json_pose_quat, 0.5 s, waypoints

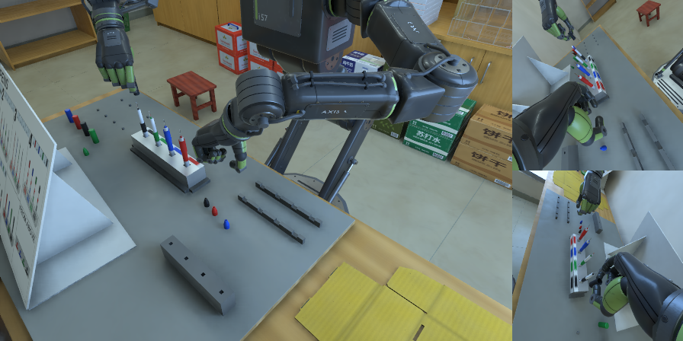R 478 -116 981, 1 3 -100, 50 87 3, 2, tips 18 34 106, 19 58 108, 6 45 65, -10 42 58, -22 41 53. L 474 202 925, -1 0 -100, -8 100 0, 9, tips 17 -30 106, 18 -64 108, 6 -43 74, -10 -40 66, -22 -39 60. Base. Camera 790 610 1361, -52 -54 -66, -70 72 -3
{"right": {"position": [0.478, -0.116, 0.981], "rotation": [0.001, 0.258, 0.966, 0.017], "gripper": 0.002, "thumb": [0.018, 0.034, 0.106], "index": [0.019, 0.058, 0.108], "middle": [0.006, 0.045, 0.065], "ring": [-0.010, 0.042, 0.058], "little": [-0.022, 0.041, 0.053]}, "left": {"position": [0.474, 0.202, 0.925], "rotation": [0.004, 0.039, -0.999, 0.002], "gripper": 0.009, "thumb": [0.017, -0.030, 0.106], "index": [0.018, -0.064, 0.108], "middle": [0.006, -0.043, 0.074], "ring": [-0.010, -0.040, 0.066], "little": [-0.022, -0.039, 0.060]}, "base": [0.000, 0.000, 0.000]}

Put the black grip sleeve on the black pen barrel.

{"right": {"position": [0.498, -0.081, 0.989], "rotation": [0.005, 0.258, 0.966, 0.025], "gripper": 0.000, "thumb": [0.018, 0.037, 0.104], "index": [0.019, 0.054, 0.106], "ring": [-0.011, 0.042, 0.057], "little": [-0.021, 0.041, 0.053]}, "left": {"position": [0.474, 0.201, 0.926], "thumb": [0.018, -0.030, 0.106], "middle": [0.006, -0.044, 0.074], "little": [-0.021, -0.040, 0.059]}}
